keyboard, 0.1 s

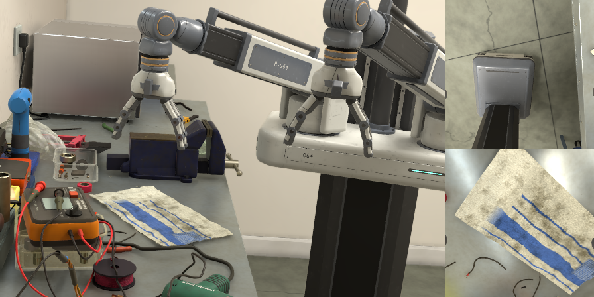R -121 408 1557, 0 100 0, 98 0 -19, 126, tips 0 -75 146, 12 74 147, -12 74 147. L 231 333 1349, 0 100 0, -98 0 19, 126, tips 0 75 145, 12 -74 147, -12 -74 147. Camera 1456, 2 26 97, 100 -9 0

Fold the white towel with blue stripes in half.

R> thumb 0 1 0 index 0 -1 0 middle 0 -1 0
